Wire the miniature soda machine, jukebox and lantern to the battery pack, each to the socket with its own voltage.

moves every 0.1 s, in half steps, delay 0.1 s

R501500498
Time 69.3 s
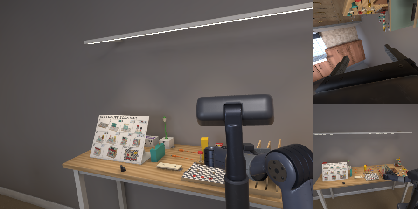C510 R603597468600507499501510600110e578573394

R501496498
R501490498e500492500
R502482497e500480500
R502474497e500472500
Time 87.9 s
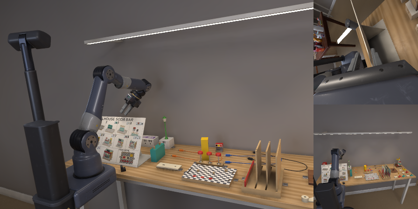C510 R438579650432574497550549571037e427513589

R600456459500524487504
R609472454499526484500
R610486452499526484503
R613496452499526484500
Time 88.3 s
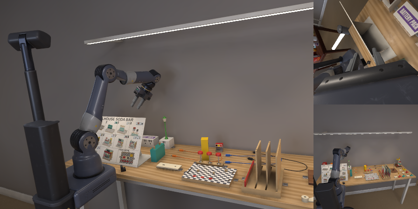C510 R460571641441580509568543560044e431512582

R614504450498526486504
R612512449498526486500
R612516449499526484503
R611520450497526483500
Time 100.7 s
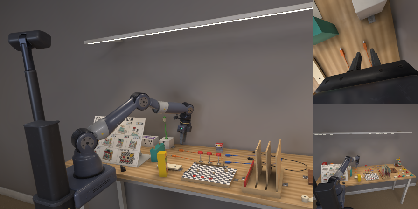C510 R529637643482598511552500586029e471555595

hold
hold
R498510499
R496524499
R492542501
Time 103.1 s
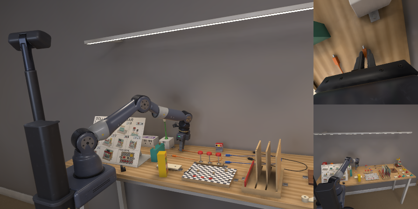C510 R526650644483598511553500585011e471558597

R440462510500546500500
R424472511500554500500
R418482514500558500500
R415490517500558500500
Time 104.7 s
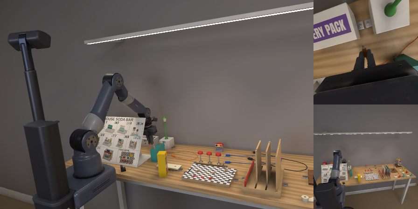C510 R477640661510598518588500453011e435524602

hold
R492502504
R483506510
R471512519
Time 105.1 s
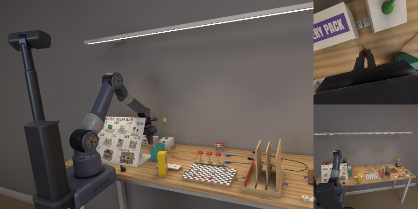C510 R476640661510598517588500452011e435524602

R468518523502502501500
R478522523
R490520520
R501514516
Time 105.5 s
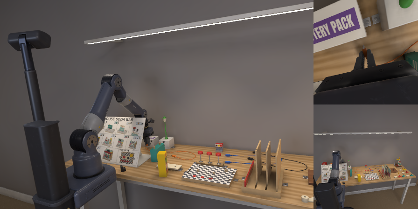C510 R470644666510598518587500451011e433526606

R506506515
R510500517
R510498517
R510498517
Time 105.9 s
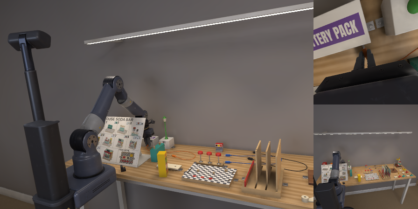C510 R471646670509598518587500451011e434529609

R511498518
R515500521
R513500517
R510500513
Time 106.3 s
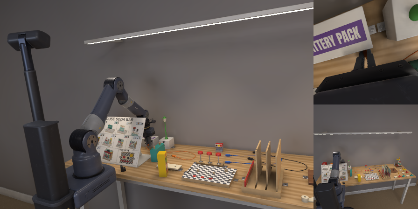C510 R472646673509598517587501452011e435531610

hold
hold
R506500505
R501498498504500498517
hold
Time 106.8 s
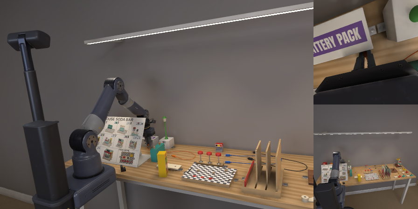C510 R472646673509598517587501452011e435532611

R500500497501500498500
hold
R498498496
R498490496
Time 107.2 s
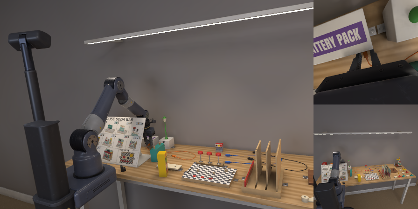C510 R473646673509598518587500452028e435531610

R499476494
R503454492
R507430490500498500500
R517410487500494500500
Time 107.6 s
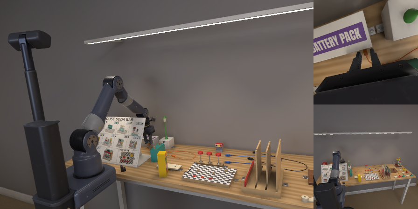C510 R473641672510598518588500452028e434528608

R525394483500490500500
R533394475500486500500
R541396465500478500500
R545410449500468500500
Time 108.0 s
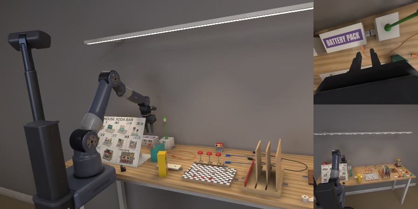C510 R478620669509598519591500458028e431520598

R549422434500462500500
R551448418500460500500
R549474407502458501500
R549504404502458501500
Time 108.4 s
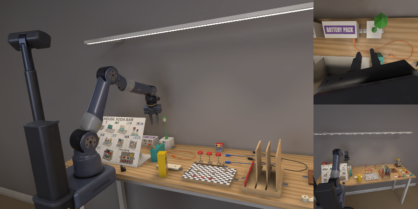C510 R488604655504598520599500483028e432514587

R552528409500458500500
R556550417500460500500
R560566430500462500500
R558580438500460500500
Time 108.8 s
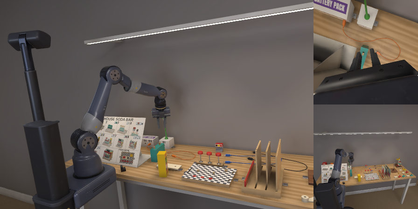C510 R500609636497598521599500514028e440515580

R554584448501456498500
R544588453501452498500
R534582461501452498500
R523564469500460500500
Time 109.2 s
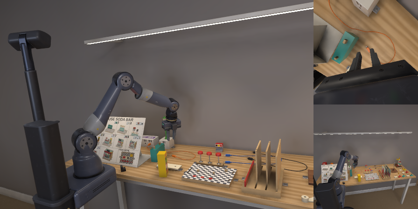C510 R512627624490598519589500545028e454525580

R511538481500474500500
R504518491501488498500
hold
R497498498500500500500
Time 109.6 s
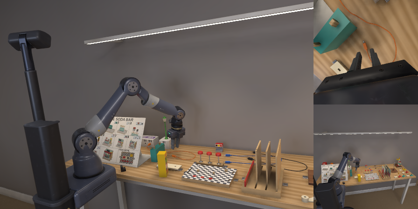C510 R515637620486598517578500563028e461531581

hold
hold
R499510502500498500500
R495524504
R492540507500496497500
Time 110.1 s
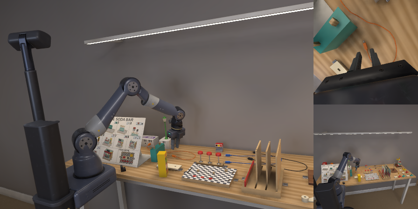C510 R515638620486597517577500563028e462532581

R491550508500494497500
R492548507
R494538505500498500500
R493524502
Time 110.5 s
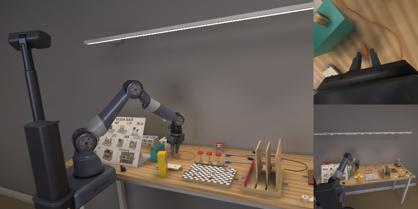C510 R514648622486598516575500566028e464536584

R496514502
hold
hold
R498498499500500500472
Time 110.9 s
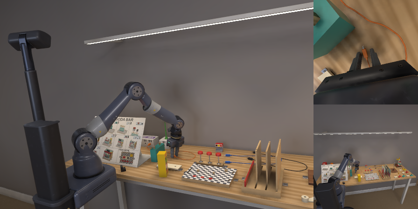C510 R513652622486598516575500566028e465538585

hold
hold
hold
hold
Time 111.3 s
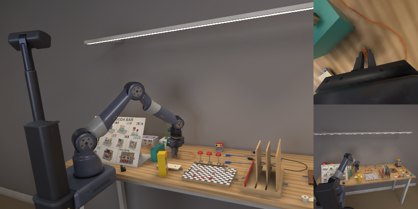C510 R513652622486598516575500566012e465538585

hold
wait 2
R500490500
R499476504
R500450517
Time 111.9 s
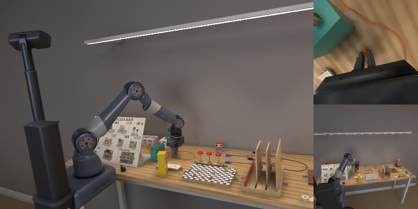C510 R513650622486598516575500566011e465538585

R495430534
R478422553500502500500
R457428568
R437444575500502500500
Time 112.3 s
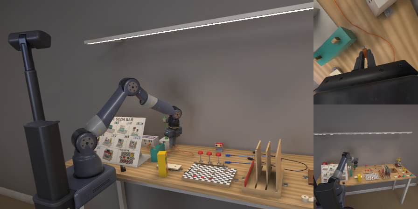C510 R510636631486598516576500566011e459532586

R423462577500504500500
R412478579500504500500
R406486577500504500500
R405494574502506501500
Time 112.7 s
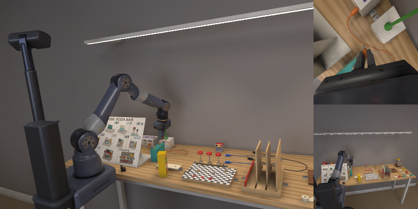C510 R493629649487598516577500564011e448526592

R405494574502512501500
R405496571500522500500
R402496572500534500500
R402498572500546500500
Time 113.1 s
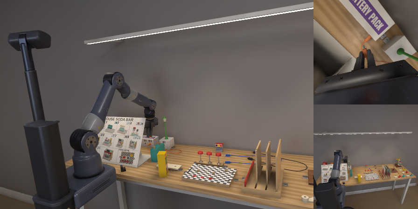C510 R472628665489598518585500553011e437523599

R403502570500552500500
R404504566501554498500
R399506562503556500500
R398512557502554501500
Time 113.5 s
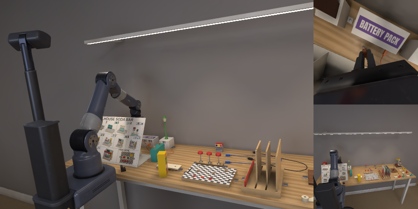C510 R450629680497598521598499517011e425522605

R396518553500552500500
R396522550500552500500
R394524546500552500500
R395526544502550501500
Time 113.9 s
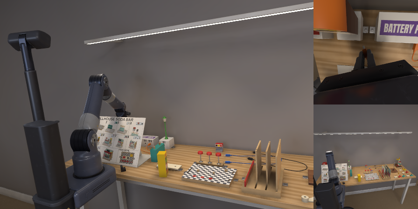C510 R428633692505598520598499479011e413525613

R392528542502544501500
R400526538500530500500
R408522534500518500500
R434512526
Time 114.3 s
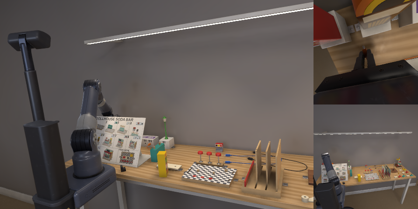C510 R405639701511598518588499453011e400532621

R462502514502500501500
R484496505
hold
hold
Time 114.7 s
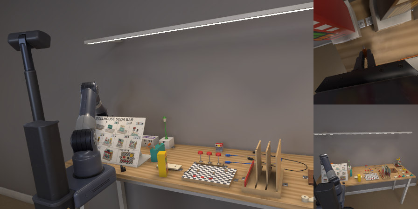C510 R397640704511598519588500452011e395535624

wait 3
R502498497
hold
R502498497
hold
hold
R495500504
R488504513
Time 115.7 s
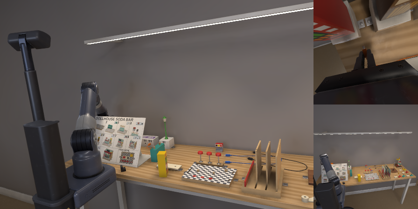C510 R397640704511598518588500452011e395535624

R478510523
R472512531
R474516528
R483518523
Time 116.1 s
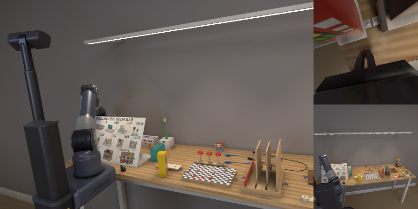C510 R393643709511598518588499452011e393540627

R495514516
R504510511
R509504512
R509500514
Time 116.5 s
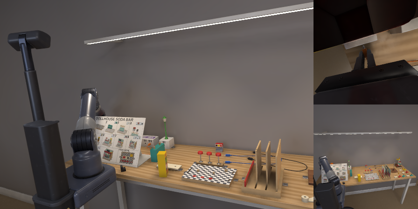C510 R391646714511598518588500452011e392545631

R511496516
R513496520
R516498522
R513500517
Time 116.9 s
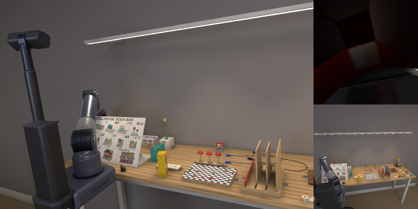C510 R392646716510598517588499452011e393548632

R509500514
hold
hold
R505498504
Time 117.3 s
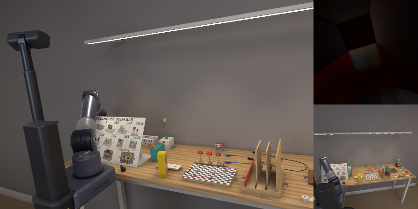C510 R393646717510598518588499452011e393549633

R501498498502500501517
R501498496
hold
hold
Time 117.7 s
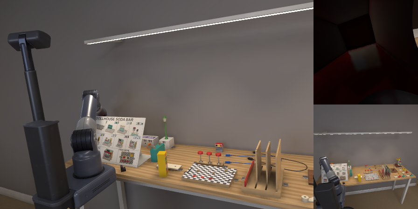C510 R393646717510598518587500452021e393548632

R500496497
R501488496
R502478491
R514466481
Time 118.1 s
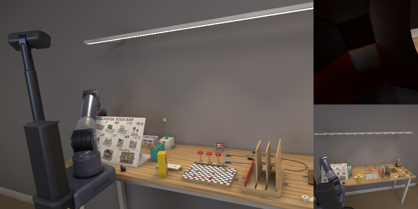C510 R393645717510598518588500452028e393547632

R534460468
R562460454
R584470443
R598480438
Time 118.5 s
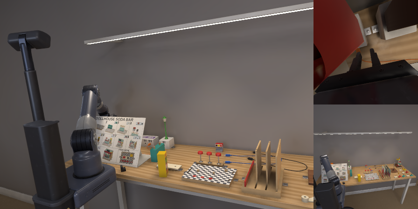C510 R400638711510598519588500452028e397538627

R602488436
R600492435
R602494436
R605494436
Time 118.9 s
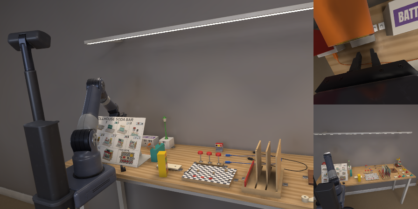C510 R422635698510598519588500452028e407529618

R605496436
R602496436
R601498438
R602498436
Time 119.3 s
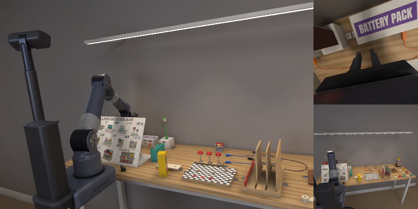C510 R444635684510598519588500452028e418524611

R605498436500500500500
R601498438500494500500
R600500439500486500500
R597500440500472500500
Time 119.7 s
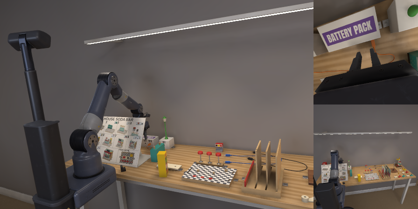C510 R469635670509598519589500455028e432523603

R590500442500460500500
R582500449503448500500
R574500453503438500500
R572500454501434498500
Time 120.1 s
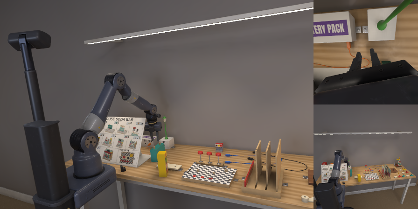C510 R487635659504598521598501480028e441525598

R572500454500432500500
R570500452502432501500
R569500454503432500500
R569498454503432500500
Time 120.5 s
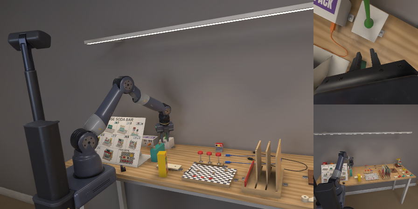C510 R502635650492597521596501529028e452530594

R570500452500432500500
R571500451501432498500
R568500451503432500500
R567498453502436501500
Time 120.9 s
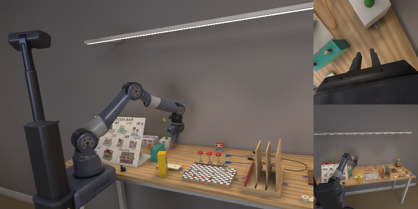C510 R518635640483597516569500572028e464540591

R562498456500440500500
R544498468501456498500
R528498479501472498500
R513498490500486500500
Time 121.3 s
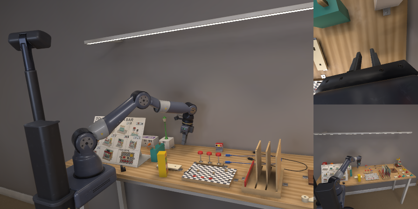C510 R531635631478597508534500594028e472553589

R504498495
hold
hold
hold
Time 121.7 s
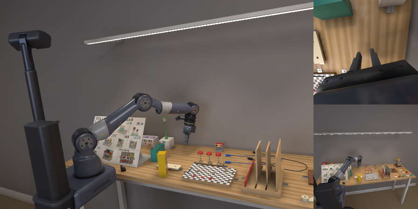C510 R533635629477597506528500596028e474555589

hold
R496498499
R494498501
hold
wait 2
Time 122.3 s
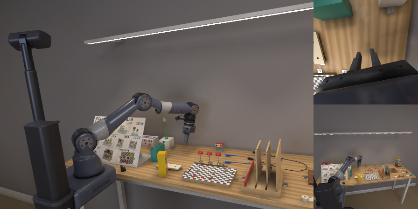C510 R533635630477597506528500596028e474555589

B500498500
B500490500
B501477500
B501464499
B501455499
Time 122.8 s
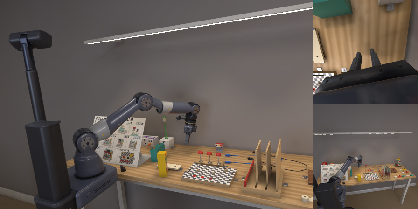C510 R536635628477597506528500596028e478555587

B501446499
B502441499
B502437499
B502436499
